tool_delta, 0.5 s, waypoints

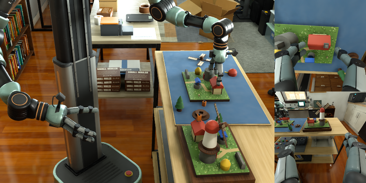R -145 672 872, 96 29 2, 4 -3 -100, 126, tips 0 -75 146, 12 74 147, -12 74 147. L 360 759 1325, 2 100 0, 3 0 -100, 78, tips 0 48 145, 12 -47 147, -12 -47 147. Base. Camera 862, 0 53 85, 100 0 0

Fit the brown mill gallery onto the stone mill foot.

R500500500 L415570503500499539501t500501500i500499500m500500500 B500500500
